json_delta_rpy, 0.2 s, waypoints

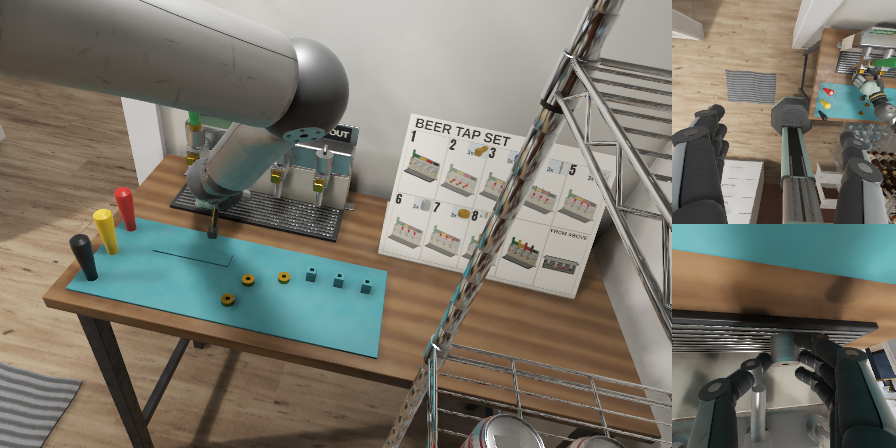R 623 -249 39, 68 18 -71, -26 97 0, 30, tips 0 -23 144, 23 20 146, 0 25 147, -23 20 146. L 537 144 543, 0 0 -100, 0 -100 0, 126, tips 0 76 145, 23 -74 147, 0 -74 147, -23 -74 147. Base. Camera -111 -552 671, 75 5 -66, 17 -98 12

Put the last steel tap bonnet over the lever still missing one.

{"right": {"position": {"x": -15.2, "y": -3.8, "z": 5.8}, "grip": 0.12, "thumb": {"thumb_x": 0.0, "thumb_y": 5.0, "thumb_z": -1.0}, "index": {"index_x": 0.0, "index_y": -0.2, "index_z": 0.0}, "middle": {"middle_x": 0.0, "middle_y": -7.0, "middle_z": -1.1}, "ring": {"ring_x": 0.0, "ring_y": -1.8, "ring_z": 0.0}}, "left": {"position": {"x": 0.1, "y": -0.1, "z": -0.1}}, "base": {"forward": 0.1, "left": 0.0, "turn_left": 0.0}}
